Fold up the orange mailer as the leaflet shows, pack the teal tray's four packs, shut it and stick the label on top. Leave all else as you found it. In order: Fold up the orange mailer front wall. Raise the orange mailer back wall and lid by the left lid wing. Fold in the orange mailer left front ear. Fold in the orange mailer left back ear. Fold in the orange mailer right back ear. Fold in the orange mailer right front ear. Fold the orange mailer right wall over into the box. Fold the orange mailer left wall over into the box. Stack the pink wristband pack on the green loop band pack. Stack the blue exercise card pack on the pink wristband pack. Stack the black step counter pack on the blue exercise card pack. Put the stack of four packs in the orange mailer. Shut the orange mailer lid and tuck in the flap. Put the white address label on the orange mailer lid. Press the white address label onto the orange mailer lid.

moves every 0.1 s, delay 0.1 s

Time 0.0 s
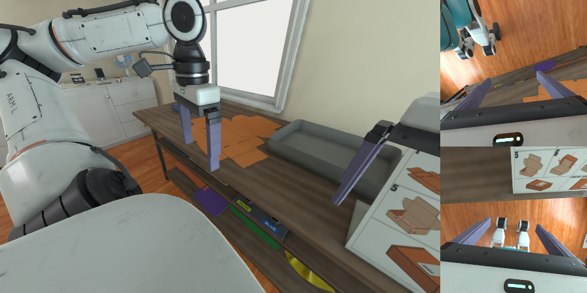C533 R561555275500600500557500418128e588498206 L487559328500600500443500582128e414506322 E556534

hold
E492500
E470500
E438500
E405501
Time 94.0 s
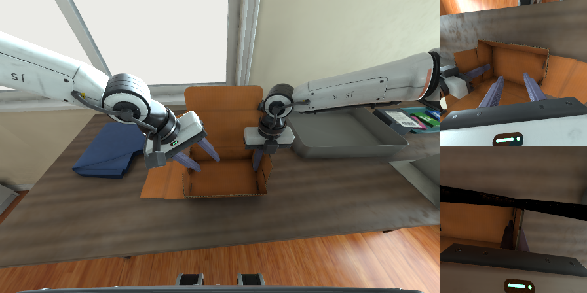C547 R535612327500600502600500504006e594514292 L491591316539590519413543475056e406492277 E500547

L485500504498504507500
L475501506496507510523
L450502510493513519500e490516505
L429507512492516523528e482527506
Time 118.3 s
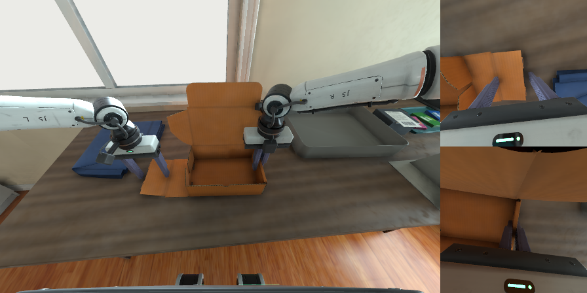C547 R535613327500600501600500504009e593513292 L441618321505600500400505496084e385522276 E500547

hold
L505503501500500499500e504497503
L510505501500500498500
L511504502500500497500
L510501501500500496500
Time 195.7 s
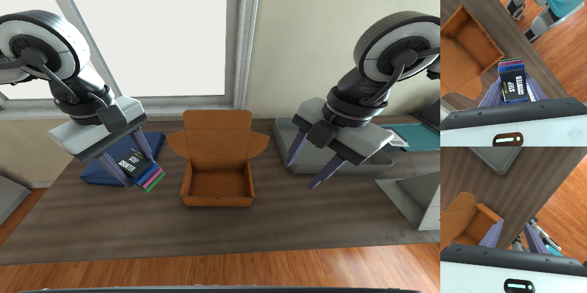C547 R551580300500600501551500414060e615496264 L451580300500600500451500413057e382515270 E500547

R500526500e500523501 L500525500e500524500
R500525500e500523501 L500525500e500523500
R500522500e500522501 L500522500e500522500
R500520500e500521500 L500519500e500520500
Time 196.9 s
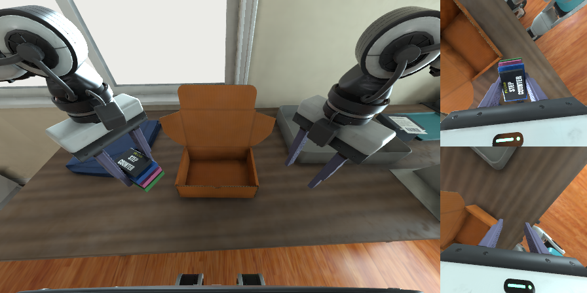C547 R551579300500600501551501414060e615497264 L451579300500600500451500413057e382516270 E500547

L526505512500490500500
L540509519500485500500
L550512523500481500500
L555513525501479499500e550494535
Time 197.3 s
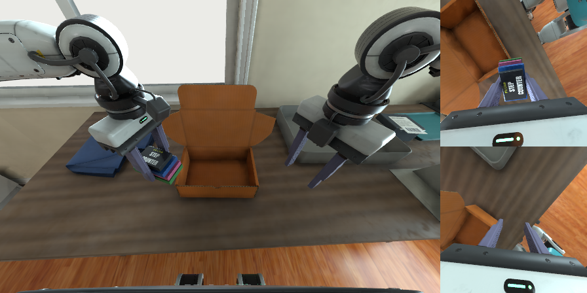C547 R551579300500600501551500414060e615497264 L464582306499600499466499406057e391514279 E500547

L556513526501479499500e552496530
L552517524501482499500e550502525
L546525521501485499500
L533539514501491499500
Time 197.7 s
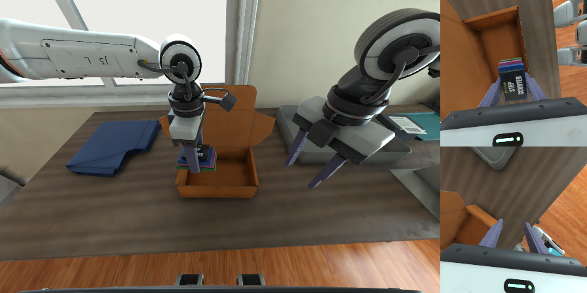C547 R551580300500600501551500414060e615497264 L487590316499600499495499400057e414513293 E500547

L519551508
L507549503
L501540501
L499530500
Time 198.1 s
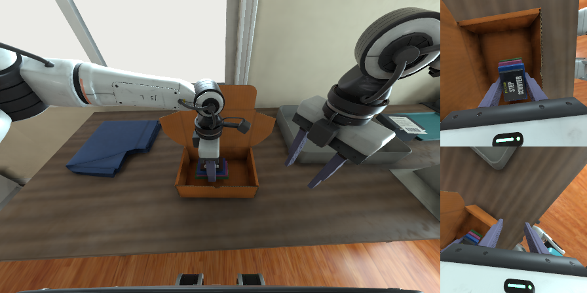C547 R551579300500600501551500414060e615497264 L494609319500600499500499400057e425523298 E500547

L500521500
L500513500
L500508500500500500512
L500504500
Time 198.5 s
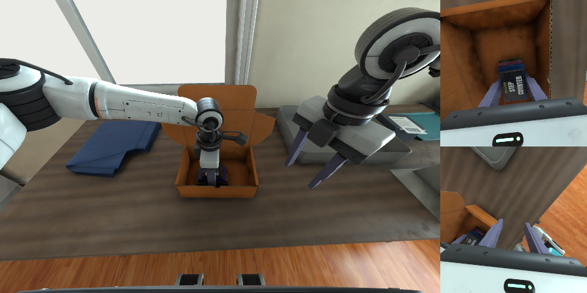C547 R551579300500600501551500414060e615497264 L494618319500600499500499400057e425528300 E500547

hold
hold
hold
hold
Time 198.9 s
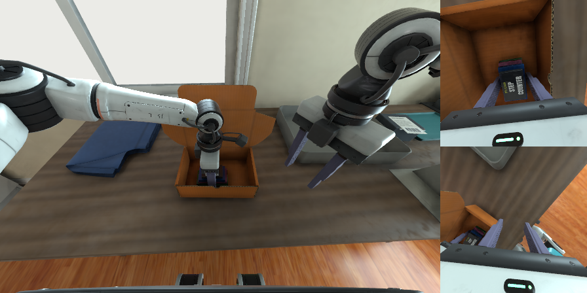C547 R551579300500600501551500414060e615497264 L494619319500600499500499400069e425529300 E500547

L499499500
L499493500
L500484500
L501464500e497478496
L499447500
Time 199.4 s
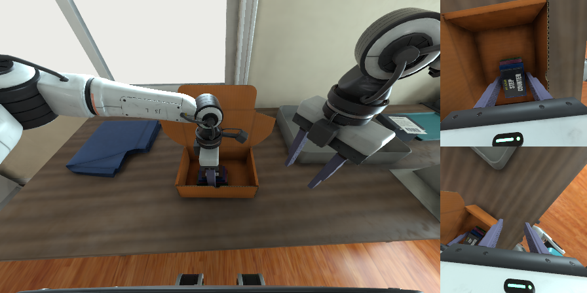C547 R551579300500600501551500414060e615497264 L494614319500600499500499400069e425527299 E500547

L496440501
R499499501500501500504 L490443502500500500503
R496491511500507500500 L476449504
R491481523500514500512 L462456506500500500505
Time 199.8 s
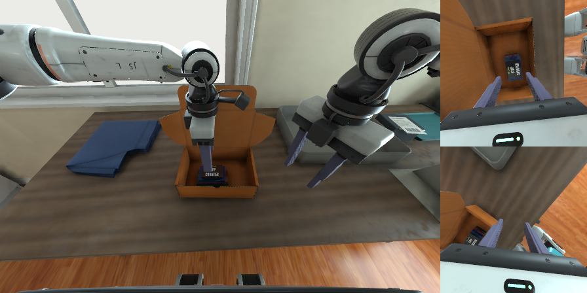C547 R550579300500600501549500413060e615497264 L491589320500600500500500400069e421515296 E500547

R486470537500522500500 L455459508
R482463548499527500506 L453460508499500501503
R483463554499527500500e459484521 L452461508e473488480
R486469557500523500500e458489522 L454463511e477489481
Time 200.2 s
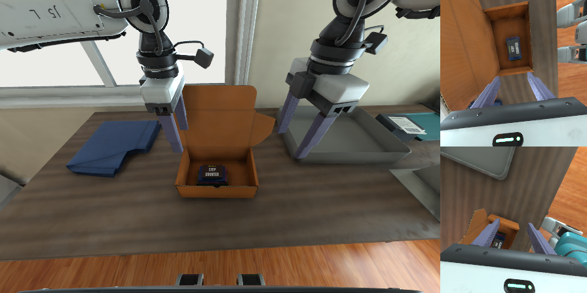C547 R544565318500600499517499401078e605492271 L471570323500600500500500400077e407509288 E500547

R492481562501513500500e461501527 L464470521e490493490
R498496563501505500500e465513531 L476479534
R501519549e477519526 L488490547500500501500
R502536529e490519518 L497502552
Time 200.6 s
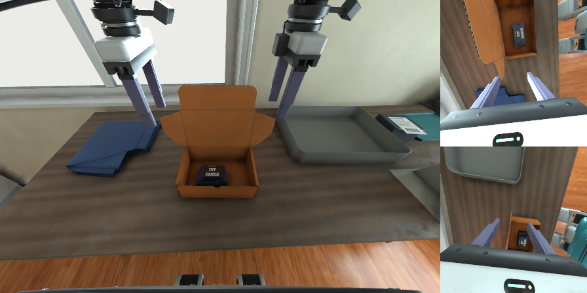C547 R541560343500600499499499400078e587492282 L457559334501600499500499400077e402506283 E500547

R502537513 L501521539
R501528504 L501537521
R500515500 L500536509
L500526503
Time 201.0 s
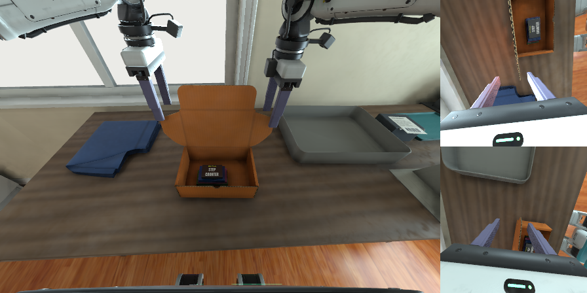C547 R541573348500600499500499400078e585498288 L457569348500600499500499400077e411510290 E500547

L501514501
hold
hold
hold
R500501497500500500472 L499500497500500500473
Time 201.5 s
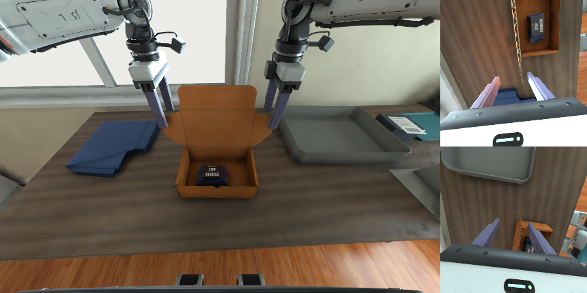C547 R541574348500600500500500400078e585499288 L457574348500600500500500400077e410514291 E500547

R500501493500500500460 L499501494500500500460
R500501491500500500460 L499500491500500500460
R499500489500500500460 L499500490500500500460
R500500488500500500460 L500500489500500500460
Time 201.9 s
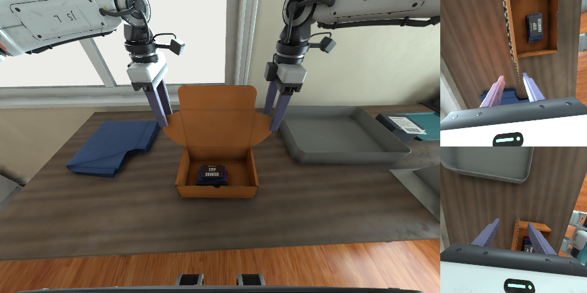C547 R541574346500600500500500400077e587498287 L457574346500600500500500400041e408513290 E500547

R500500489501500500460 L500500489
R500500492502500500462 L500499491502500500500
R499499494503502500500 L500499494503500500500
R500499493502510500500 L500499497502500500500
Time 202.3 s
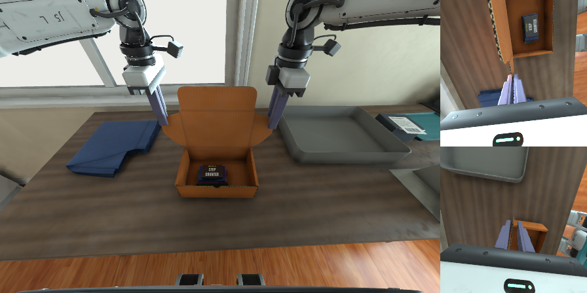C547 R541574341500600502500502400008e590496284 L457574342500600502500502400002e404513288 E500547

R499500489501520501500e507498495
R496501484500534501500e505496494
R492501480499545502500e499488491
R486500479499551502500e493485492
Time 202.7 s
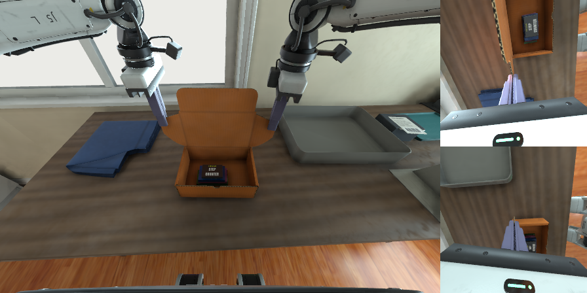C547 R540574336500600504470504405002e592494282 L457574341500600503500503400002e403513287 E500547

R482500481500553502500e492490496 L501500499500499500500
R479500485500554502500e491496501 L501500495500491499500
R477500489499553502500e486496503 L502500490500480499500
R475500494499552502500 L505500484500466499500
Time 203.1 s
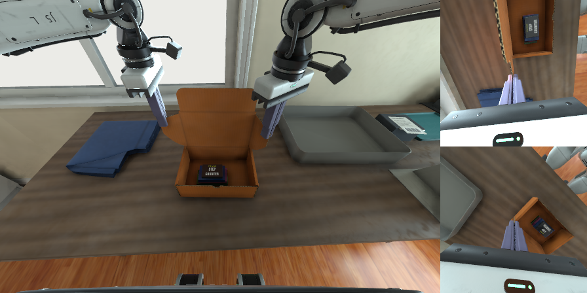C547 R533574328500600504411502454002e590489279 L457574340500600504505504400002e402513286 E500547

R475500499499552502500e476493504 L508501479500455498500e497490493
R475499504500551502500e477497506 L513500479500449498500e500487494
R476500507500550502500e476498507 L517500481499446498500e505488497
R479500512500550502500e478502508 L521500485499446498500e510488501
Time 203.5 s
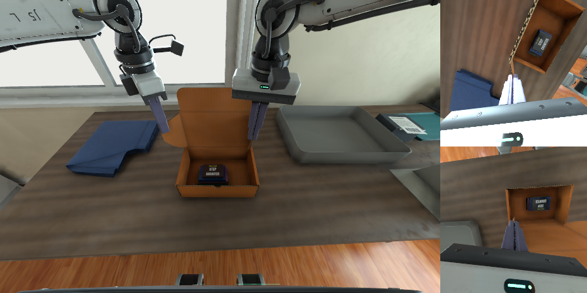C547 R523574328501600504404500529002e580487281 L460574332500600504562503422002e401509284 E500547

R482500514500546502500 L523500489500447498500e514487502
R489500510501529501500 L525500494500448498500
R497499502501508501500 L525500498500449498500
R506499494501482500500 L525499503500449498500
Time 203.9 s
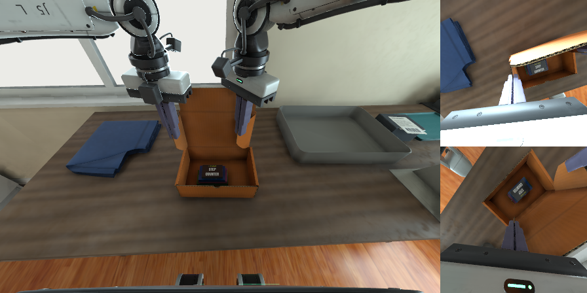C547 R516574332500600503440498580002e571487284 L469574327499600503600501490002e406504285 E500547

R514500488500461499500 L524499507500449498500
R519501487500452498500 L522500511500450498500e525490504
R522500490500450498500 L518500513500454498500e523491503
R523500494500449498500 L511499509500471498500
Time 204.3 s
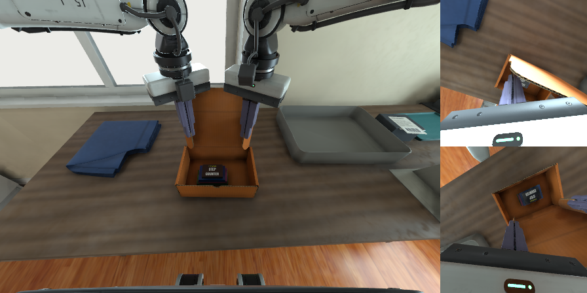C547 R521574328500600503410499544002e579489283 L479574330499600503579499562002e417499287 E500547

R524500499500449498500 L503499503500492499500
R523500503500450499500 L494500494500517500500
R520500506500454499500e519512499 L486500487500538501500
R512500504500472499500 L480500487500548501500
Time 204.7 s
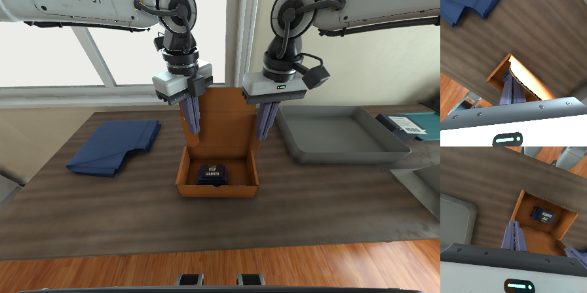C547 R531574328500600503404501470002e592495283 L481574332499600503569498573002e419498288 E500547

R503500501500490499500 L477500490500550501500
R500500500 L476500495500551502500
L477500499500548502500
L485500501500533501500
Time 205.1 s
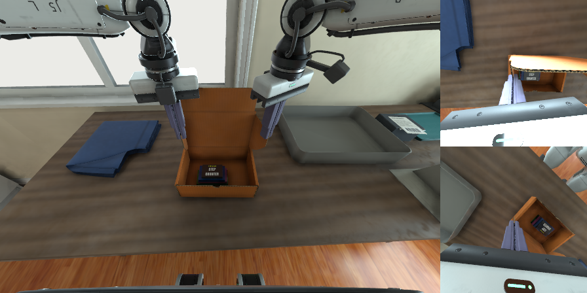C547 R534574329500600503415502447002e594496283 L472574327500600504600500507002e408503285 E500547

L493499501500516501500
Le500497499
hold
hold
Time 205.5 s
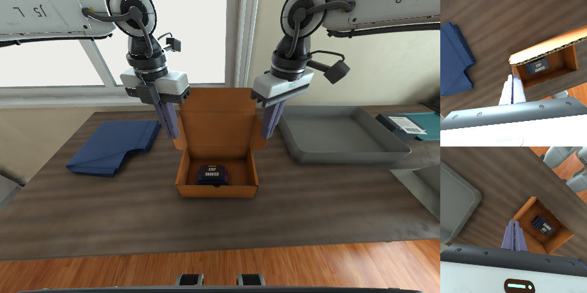C547 R534574329500600503415502448002e594496282 L467574328500600504597501476002e404505284 E500547

hold
L501500500500501500516
hold
hold
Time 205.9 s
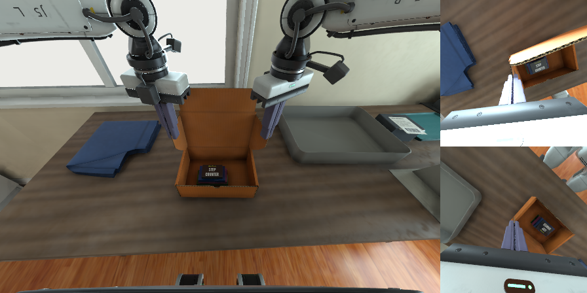C547 R534575329500600503415502448002e594496283 L467574328500600504597501475002e404505284 E500547

L500500500500500500500
L499500500
hold
L500494500
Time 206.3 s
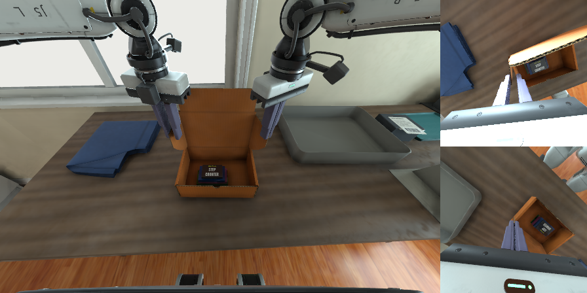C547 R534575329500600503415502448002e594496283 L467574328500600504597501475018e404505284 E500547

L500482500
L499469500
L497461499
L489459505499509497482
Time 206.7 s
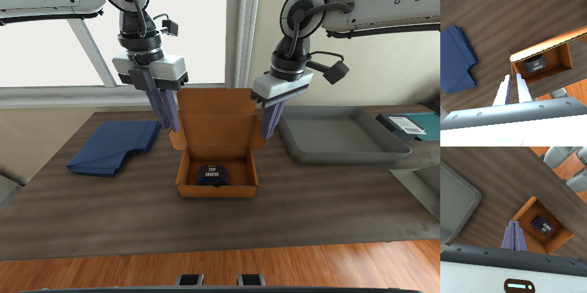C547 R534575329500600503415502448002e594496283 L467565328500600504597501475018e405502283 E500547

L477462515498526492500
L471470527500538488500
L476480539504542485500
L489488546508541483500
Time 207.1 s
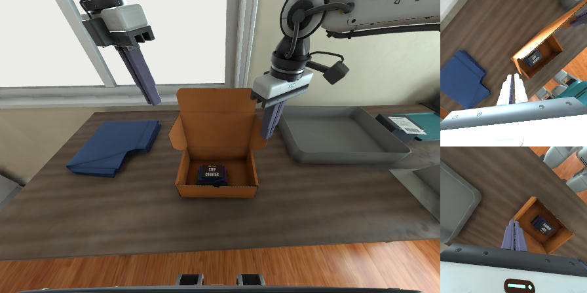C547 R534575329500600503415502448002e594496283 L458550336515599501578488439000e401503281 E500547

L509493546511540481500
L531496539513538479500
L551498523512532477500e522516518
L565499507510525477500
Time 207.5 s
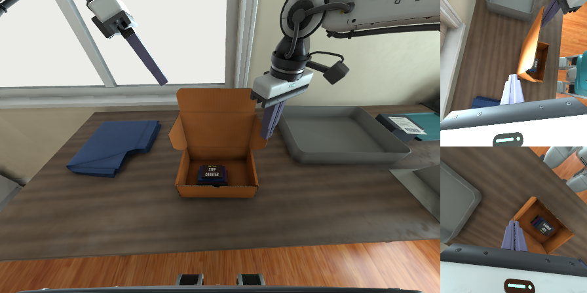C547 R534575329500600503415502447002e594496283 L464546353544590498527485405000e407512289 E500547

L572499496510518480500
L574500490509511484500
L573500487505505488500
L570499487501501492500
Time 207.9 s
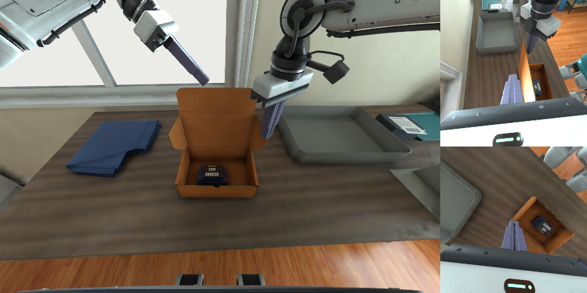C547 R534574329500600503415502448002e594496283 L495546352566575496500494400000e412519294 E500547

L563500487
L548501485
L524501483501500499500
L506501482502500499500
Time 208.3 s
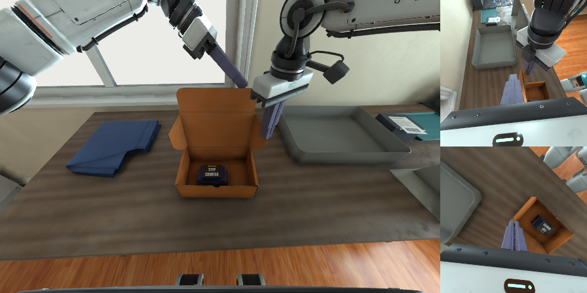C547 R534574329500600503415502447002e594496283 L518546345569572495499494400000e422520297 E500547

L499503482504499499500e479497493
L499506481506500500500
R500499500500500500500 L499511478508500501500
L499517477509500501500
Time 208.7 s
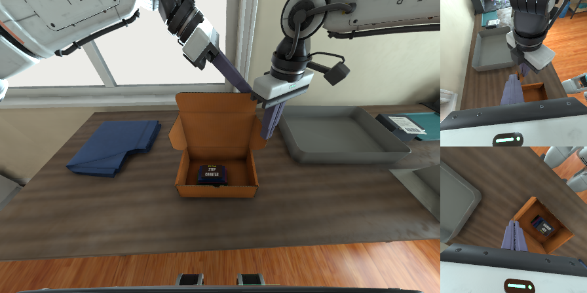C547 R534575329500600504415502447002e594496282 L519547338570571502500503400000e414519295 E500547

L499524478509501501500
L499530481509501501500
L499534487509501501500
L499534492509501501500
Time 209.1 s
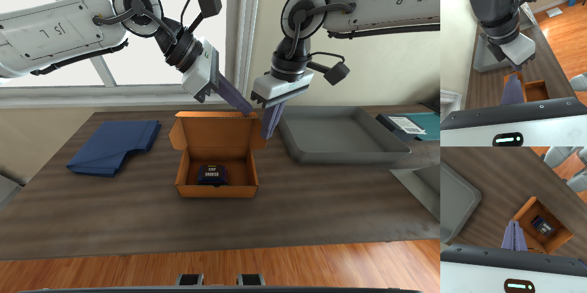C547 R534575329500600504415502447002e594496282 L519556329570570513500518402000e405520291 E500547

L498531497509500501500
L498528499508500501500
L499527504507501502500
L499525506506501502500
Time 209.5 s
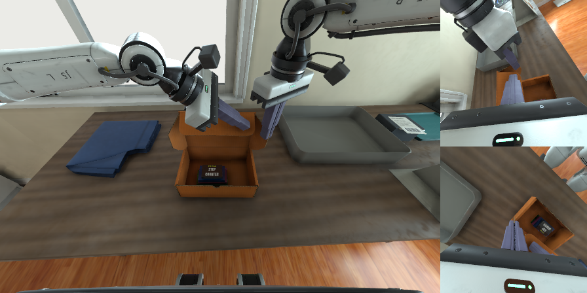C547 R534575329500600504415502447002e594496283 L519567329571567523500532405000e400524289 E500547

L499520507504500501500e501503501
L499513507502500501500e501501501
L499508505
L499502500499499501500
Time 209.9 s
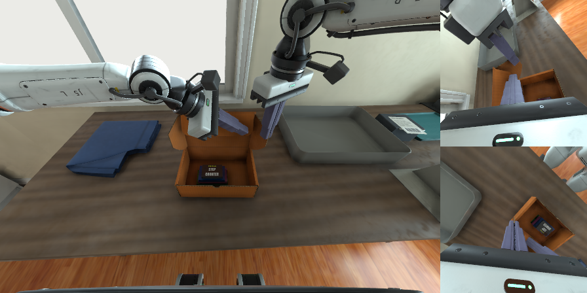C547 R534575329500600503415502448002e594496283 L519573331570566526499538407000e400525289 E500547

L499494493495499501500
L499484488492500501500
L499477489491500501500
L500472494490499501500
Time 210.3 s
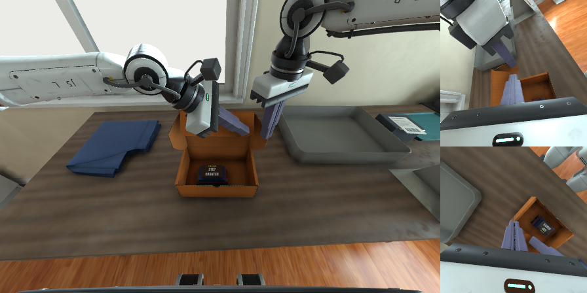C547 R534574329500600503415502448002e594496283 L519568327570568521499530405000e400524289 E500547

L500468500490499500500
L500471503491500500500
L500483502
hold
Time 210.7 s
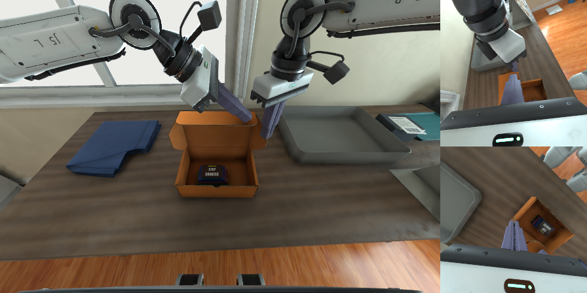C547 R534574329500600503415502447002e594496282 L519556327570571512500517401000e403520290 E500547

hold
hold
L488489504502506504510
L473479508505512509531
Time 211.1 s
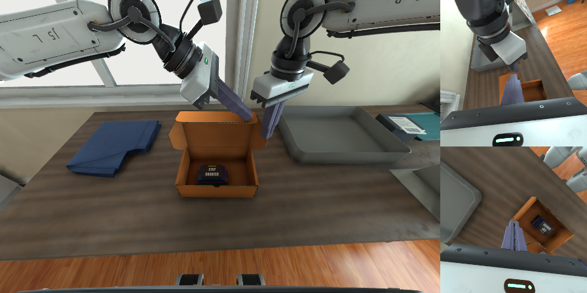C547 R534574329500600503415502447002e594496283 L518556327569572511498517401000e404520290 E500547

L458482511508518514500
L447493513509523517540
L441500515510527519529e504490499
L438504517510528520531
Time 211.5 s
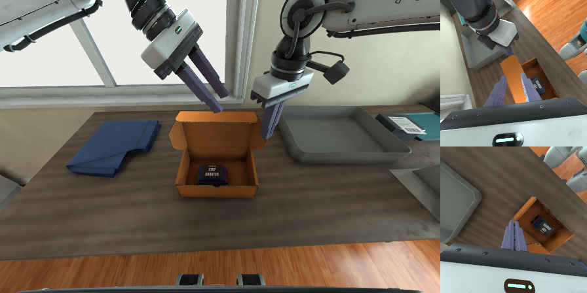C547 R534574329500600503415502447002e594496283 L499550332555584502466524409051e404517289 E500547

L439507517510527521500
L444512516510524519505
L459525512507517514500
R500500500500500500514 L475538508504510509500
